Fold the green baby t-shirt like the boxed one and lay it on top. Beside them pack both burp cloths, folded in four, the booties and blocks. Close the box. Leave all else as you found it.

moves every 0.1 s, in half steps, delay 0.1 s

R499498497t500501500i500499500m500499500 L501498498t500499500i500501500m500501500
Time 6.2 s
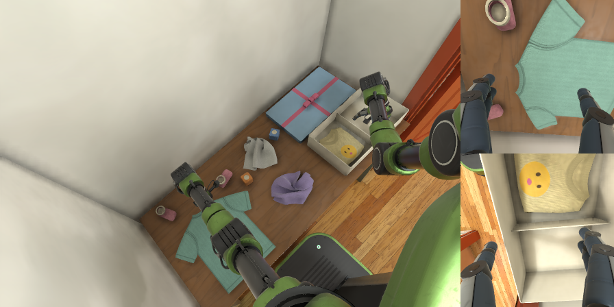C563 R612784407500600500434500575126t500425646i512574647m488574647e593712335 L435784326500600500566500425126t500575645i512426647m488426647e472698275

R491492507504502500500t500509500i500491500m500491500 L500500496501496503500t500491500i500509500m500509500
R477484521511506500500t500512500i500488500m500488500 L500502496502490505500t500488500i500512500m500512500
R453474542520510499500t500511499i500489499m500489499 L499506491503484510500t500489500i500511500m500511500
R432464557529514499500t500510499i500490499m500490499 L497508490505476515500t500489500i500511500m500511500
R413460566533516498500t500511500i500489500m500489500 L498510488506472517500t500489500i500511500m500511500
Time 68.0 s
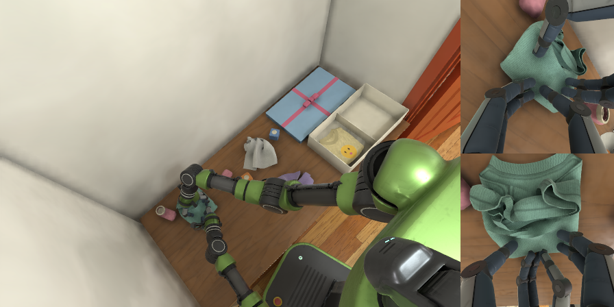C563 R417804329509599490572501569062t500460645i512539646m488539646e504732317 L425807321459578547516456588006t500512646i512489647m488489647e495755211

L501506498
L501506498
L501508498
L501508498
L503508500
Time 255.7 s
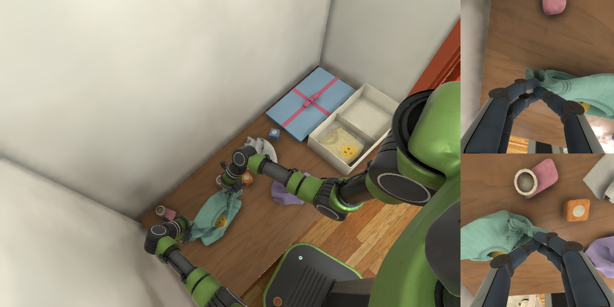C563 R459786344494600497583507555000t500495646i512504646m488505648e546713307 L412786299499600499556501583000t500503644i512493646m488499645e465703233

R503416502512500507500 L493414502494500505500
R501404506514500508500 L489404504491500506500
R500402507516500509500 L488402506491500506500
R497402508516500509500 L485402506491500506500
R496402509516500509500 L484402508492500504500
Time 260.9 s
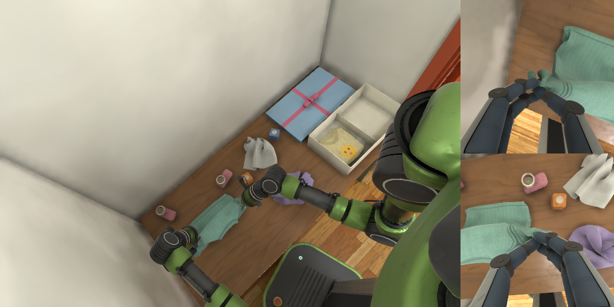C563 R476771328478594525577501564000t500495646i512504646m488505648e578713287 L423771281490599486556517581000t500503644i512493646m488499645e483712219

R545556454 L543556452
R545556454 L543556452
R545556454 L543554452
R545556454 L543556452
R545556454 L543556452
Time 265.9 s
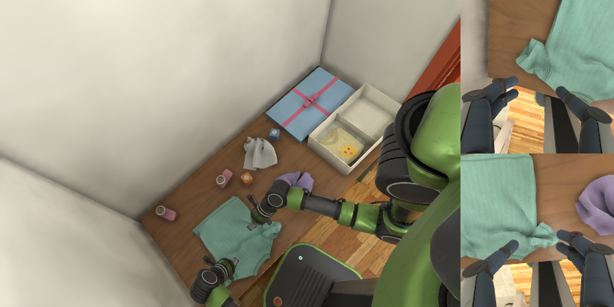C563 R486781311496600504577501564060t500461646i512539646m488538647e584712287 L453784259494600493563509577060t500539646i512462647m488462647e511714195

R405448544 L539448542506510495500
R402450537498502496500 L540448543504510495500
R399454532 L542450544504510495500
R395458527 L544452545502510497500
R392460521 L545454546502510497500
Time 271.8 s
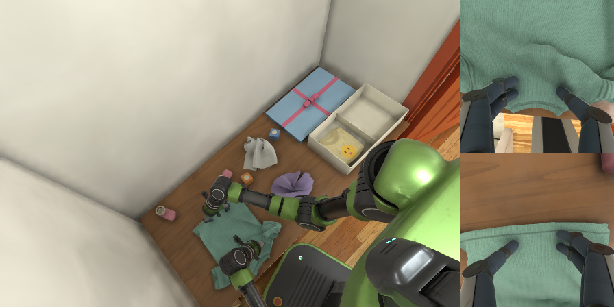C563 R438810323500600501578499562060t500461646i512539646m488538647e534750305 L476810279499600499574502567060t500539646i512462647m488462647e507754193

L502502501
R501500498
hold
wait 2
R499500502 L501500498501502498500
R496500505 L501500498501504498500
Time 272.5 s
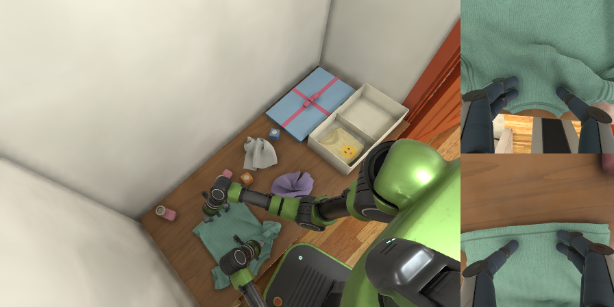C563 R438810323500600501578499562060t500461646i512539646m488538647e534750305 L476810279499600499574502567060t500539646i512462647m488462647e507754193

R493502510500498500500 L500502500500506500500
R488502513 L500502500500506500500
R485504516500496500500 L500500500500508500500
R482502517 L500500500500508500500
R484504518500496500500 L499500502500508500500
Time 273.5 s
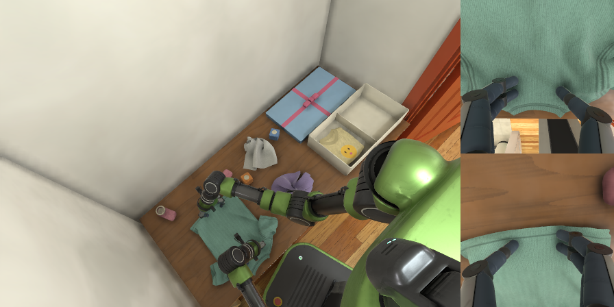C563 R432811329500600500576499565060t500461646i512538647m488538647e526747309 L475810280499600500581501559060t500539646i512462647m488462647e506755195

R495502506
R498502503t500499500 Lt500501500
hold
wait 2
Lm500499500
R503492500t500508500i500491500m500492500 L501492498t500492500i500509500m500508500
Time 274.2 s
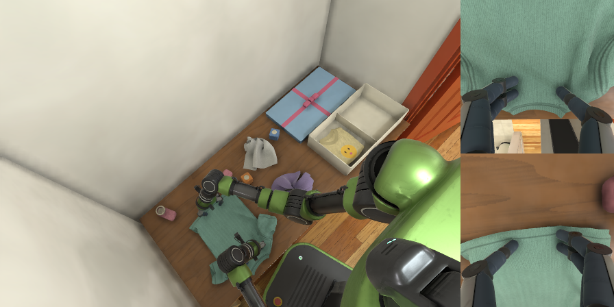C563 R431811331501600501575499566060t500461646i512538647m488538647e524746310 L475811280499600500582501557060t500539646i512462647m488462647e505755196

R501474498t500512500i500488500m500488500 L500472497t500488500i500512500m500512500
R498454496t500512500i500487500m500488500 L495452494499496502500t500488500i500512500m500512500
R493436490t500512500i500487500m500488500 L490436487499488502500t500487500i500513500m500512500
R486432482t500512500i500488500m500488500 L478436476499478502500t500488500i500512500m500512500
R474440471t500509497i500493498m500493498 L465442464499468502500t500491497i500508498m500507498
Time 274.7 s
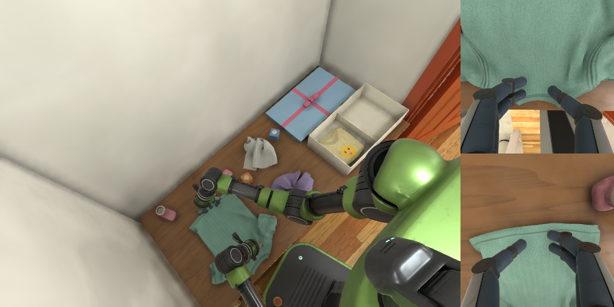C563 R430803330500600500575499566030t500476646i512522647m488524647e524746310 L474803279499600499580501560029t500523646i512477647m488477647e506755196

R464450461t500503500i500496500m500497500 L452452451499462502500t500497500i500503500m500503500
R458460453t500504499i500496499m500497499 L443462442499458502500t500495499i500504499m500504499
R454466448499498502500t500511496i500490497m500491497 L440470437499458502500t500488496i500510497m500509497
R455476446t500501500i500498500m500499500 L441478438499458502500t500498500i500502500m500502500
R458484449t500506498i500495498m500495499 L446486445496458502500t500504502i500498501
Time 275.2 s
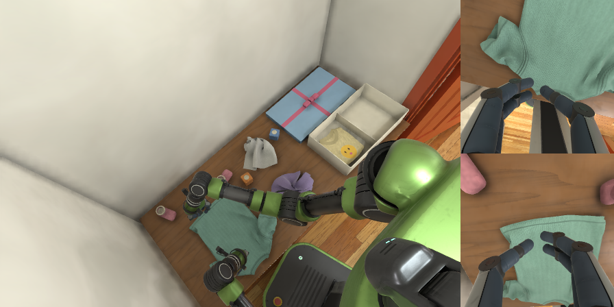C563 R422794321500600500575500566008t500488643i512511645m488514645e519744309 L463793268499600498560502580006t500511643i512488645m488487645e510754193

R466492452t500495503i500505502m500502502 L450492453496458502500
R470496457 L457496460496458502500m500498501
R476500459 L462500464499458502500
R479500462 L466502469499460502500
R483502462t500499500m500501500 L470504473499462502500
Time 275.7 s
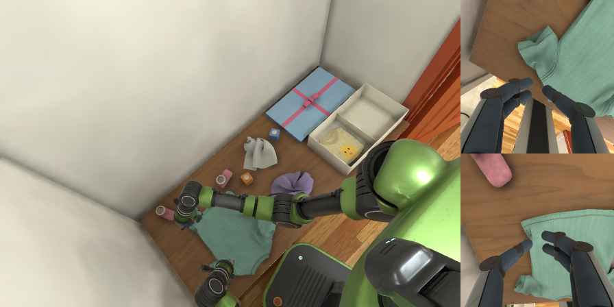C563 R414792312500600500575500567014t500484645i512515647m488515646e513741306 L452792258499600496532504595015t500517646i512484646m488484646e515753193

R488504469 L474504478498468503500
R492504477 L482504484499474502500
R496502485 L489504492499482502500
R498500493 L495502496
hold
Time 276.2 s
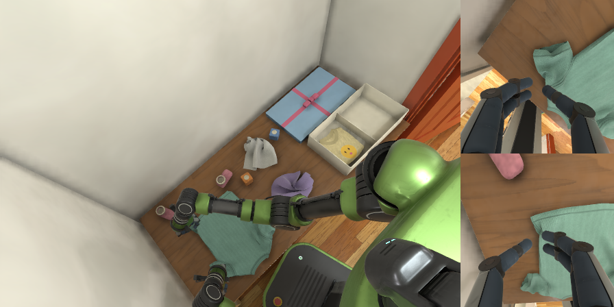C563 R412793306500600500575500567016t500483645i512516647m488516646e510739304 L447793254500600495512505599015t500517646i512484646m488484646e517753193

hold
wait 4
R504498501
hold
hold
hold
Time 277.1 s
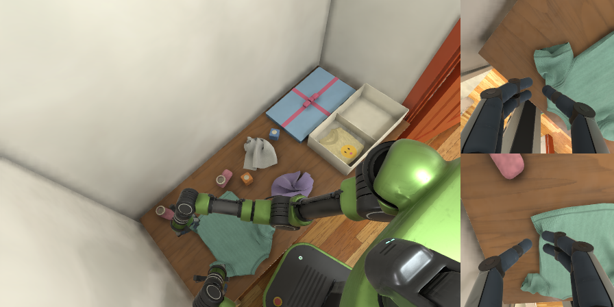C563 R412793306500600500575500567016t500483645i512516647m488516646e511739304 L447794254499600495511505599015t500517646i512484646m488484646e517753193

R497518500 L496518502
R494540501 L489540504503500500500
R490556500 L484554505
R489558502 L481558506503500500500
R489558502 L481558506504500501500
R492556501 L484556505
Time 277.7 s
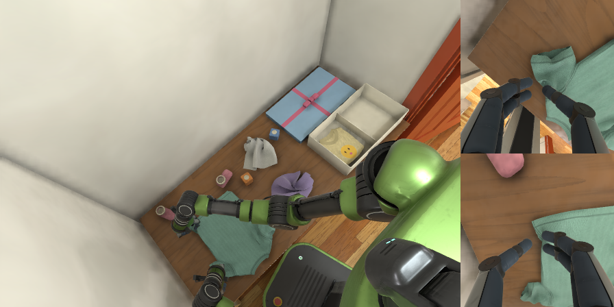C563 R410801306500600500575500567016t500483645i512516647m488516646e508738304 L445801255500600496511504599015t500517646i512484646m488484646e516753194

R494538501 L492538504
L496520502
hold
hold
hold
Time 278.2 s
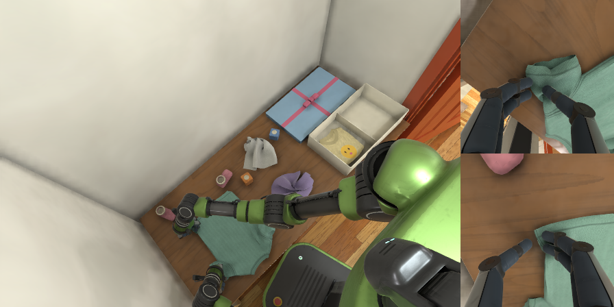C563 R408809306500600500575500567016t500483645i512516647m488516646e506736305 L442809256500600498511502599015t500517646i512484646m488484646e515754195

R503500500
R502502501 L503500500
R503504500 L503502500
R502506501 L503504500
R503506500 L503506500
R503506500 L502506501
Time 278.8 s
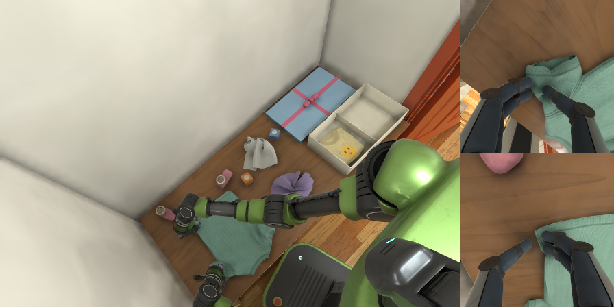C563 R409810306500600500575500567016t500483645i512516647m488516646e505736305 L442810256500600498511502599015t500517646i512484646m488484646e515754195

R501506498 L502506501
R501506498 L502506501
R503506500
Lt500501500
hold
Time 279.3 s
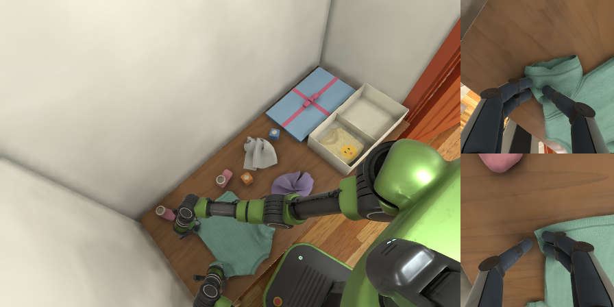C563 R408811306500600500575500567016t500483645i512516647m488516646e505735305 L442811256499600498511502599015t500516645i512484646m488484646e515754195

R503506500 Lt500502500
hold
Rm500501501 Lt500502501
L501502498t500502501
R504506501t500505500i500496500m500496500 L502502501t500497501i500504500m500505500
R506506502 L502504504
R509506504t500505500i500496500m500496500 L502506507t500496500i500505500m500505500
R509506504t500505500i500496501m500496501 L502506507t500495500i500505500m500505500
R511504506t500505500i500497501m500497501 L504504505i500505500m500505500
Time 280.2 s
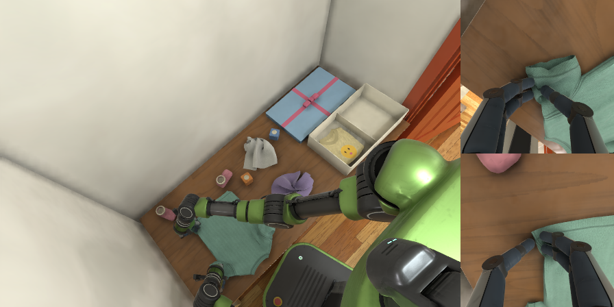C563 R409811307500600500575500567007t500488645i512512646m488512646e505735305 L442811257499600498511502599008t500513645i512488646m488488647e514754195

R511504506t500505500i500497501m500497501 L504504505t500497501i500505500m500505500
R509506504t500505500i500496500m500496500 L502504504t500496501i500505500m500505500
Rt500505500i500496501m500496501 L502506504t500496501i500505500m500506500
Rt500506500i500496501m500496501 Lt500496500i500505500m500506500
R504508501t500506499i500495500m500495500 L503506500t500501500i500506500m500507499
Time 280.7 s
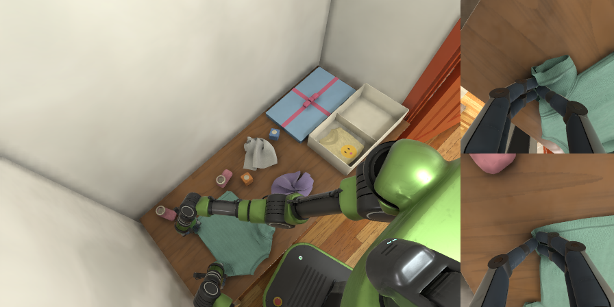C563 R410811308499600500575500567000t500493647i512506647m488506647e506736305 L442811259499600499511502599000t500507646i512494647m488493648e513754195

Rt500504498i500498499m500499499 L501506498t500494498i500506498m500507497
Rt500513494i500491496m500492496 Lt500485493i500512494m500514493
Rt500521489i500485493m500486493 Lt500477487i500517490m500520489
Rt500526484i500480490m500482491 Lt500475485i500519489m500521488
Lt500476486i500518490
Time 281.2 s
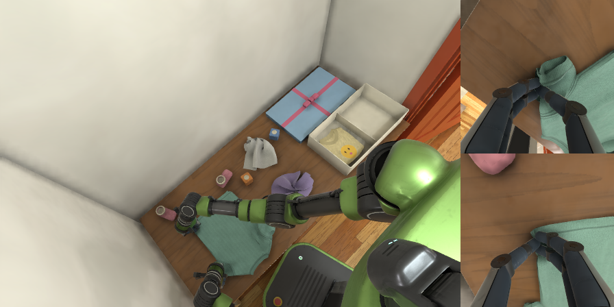C563 R410811308499600500575500567000t500497646i512504646m488502646e506736305 L442811259499600498511502599000t500507645i512497647m488495648e513754195

Rt500522486 L502504497
Rt500521487
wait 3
R506500499498500503500 L503494500497502500500
R507494500495500506500 L506484499495504504500
R508484503490500510500 L509468504492506507500
R511476506486500515500 L516456509492508511500
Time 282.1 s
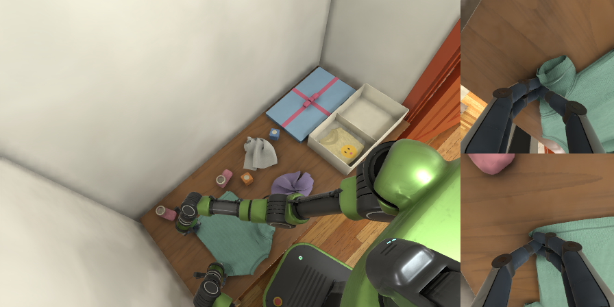C563 R410811308498600499575502566000t500499644i512502646m488502646e508737305 L443810258499600497512503599000t500506645i512497646m488495648e513754195

R513470510485500516500 L520450513489510512500
R516472512484500518500 L524452515488512513500
R518474513485500516500 L527456520489512512500
R518476516485500516500 L530462523487510510500
R520480517485500516500 L535468526487510510500
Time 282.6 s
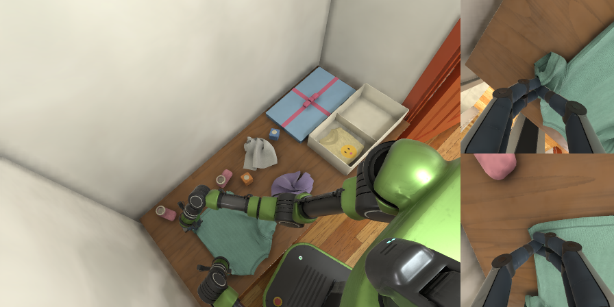C563 R412805310487598489574518565000t500499644i512502646m488502646e516742307 L446800261490599490519512598000t500506645i512497646m488495648e513754193

R521482518485500516500 L537472530487510510500
R524484518486500515500t500496501i500502501m500502501 L539476532490510510500
R526486519486500515500 L540480533490510510500
R524490521486500515500 L543486532488510509500
R526496522486500515500t500505497i500496498m500496498 L545490534488510509500
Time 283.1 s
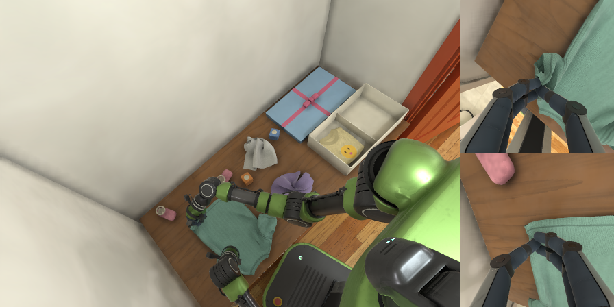C563 R416801313475595479571533563000t500496645i512503646m488503646e524746308 L454795267481597482525522594000t500506645i512497646m488495648e509754192

R524498521486500515500 L545498534488508509500
R526502522485500516500t500503498i500498499m500498499 L544502535488508509500
R524502521485500516500t500501500i500499500m500499500 L544506535486510509500
R524506521485500516500 L542510534486510509500
R526508519485500516500 L542516531486510509500
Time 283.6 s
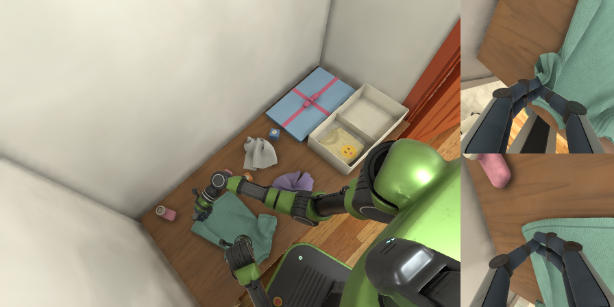C563 R421801318465588469566547559000t500496645i512503646m488503646e530748310 L463794274473593475529533590000t500506645i512497646m488495648e505754194

R523512520485500516500t500500499i500500499m500501500 L540522530486510509500
R521516516485500516500i500501500 L535530526487510508500
R518520516486500515500i500499500 L530536523488512506500
R514520511492500511500t500502499i500498499m500499499 L525540516489510504500
R511520508494500508500t500503499i500498499 L520538510492510501500
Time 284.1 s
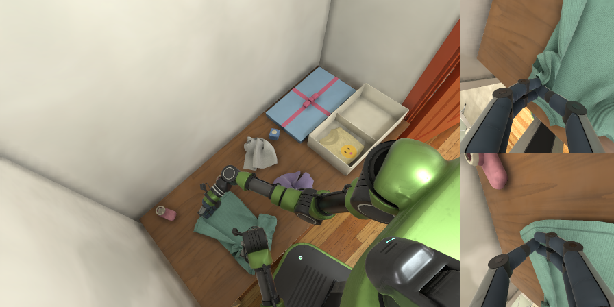C563 R425804322455579460559561553000t500495645i512504646m488504646e534749312 L470799281465588467533544583000t500506645i512497646m488495648e502755200

R508516503m500499500 L514534505494508501500
R503514502 L509526502497506500500
R503508500499500502500 L504516501
R501504498
hold
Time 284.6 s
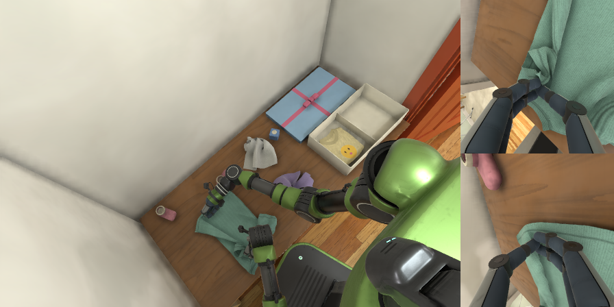C563 R427807323452576457557564551000t500496645i512503646m488503646e534749313 L473806282462586466537548579000t500506645i512497646m488495648e501755202

R501498498t500502500i500499500
hold
Rt500501500
Ri500499500m500499500
Rt500500499i500500499m500500499
Rm500500499
R500498497i500499500
Rt500502499i500498500m500499500
hold
R501500498
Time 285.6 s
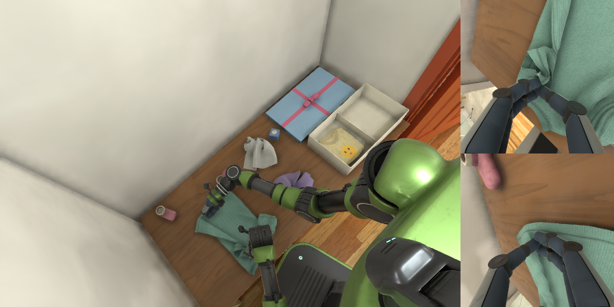C563 R426808323451576457557565551000t500495645i512503646m488503646e534749313 L473806282462586466537548579000t500506645i512497646m488495648e501755202

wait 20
R501496498501498498500
R499482494506496495500t500500499i500501500m500501500
R494466491510494490500t500494500i500507500m500506500
R492450484518490483500t500488501i500512500m500512501
R488442479521486478500t500487501i500513500m500513501
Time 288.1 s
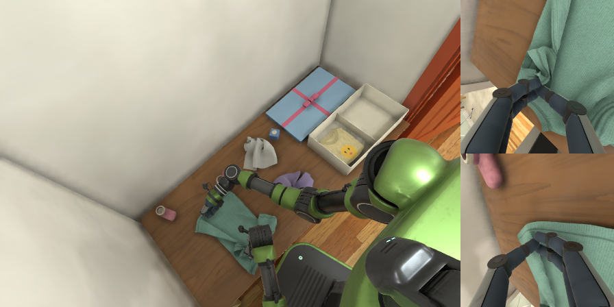C563 R426806322454579458558562553000t500494644i512505646m488505646e534749312 L473806282462586466537548579000t500506645i512497646m488495648e501755202

R486450475527482478500m500509501
R486466472527480478500t500497500i500504500m500504500
R486482469527476480500
R485488466526472482500
R486492465528470483500
